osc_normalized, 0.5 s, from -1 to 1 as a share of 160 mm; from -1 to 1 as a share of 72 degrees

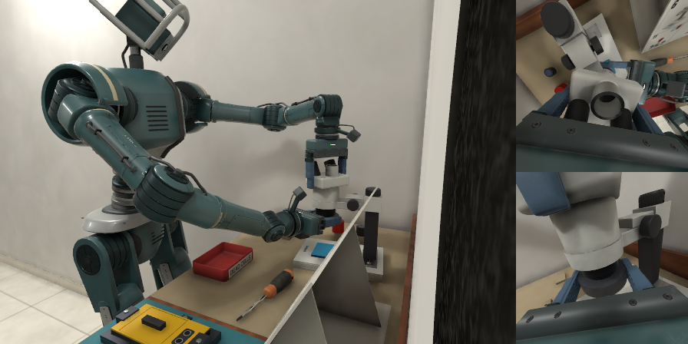R 549 106 127, 57 82 -10, 82 -57 0, 70. L 547 104 228, 0 0 -100, -71 -70 0, 96. Base. Camera 631 -758 418, -31 93 -18, 95 31 -2

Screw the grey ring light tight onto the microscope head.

[-0.001, -0.001, -0.005, -0.003, 0.000, 0.100, -0.23, 0.000, 0.000, 0.000, 0.000, -0.004, -0.815, -0.56, 0.000, 0.000, 0.000]
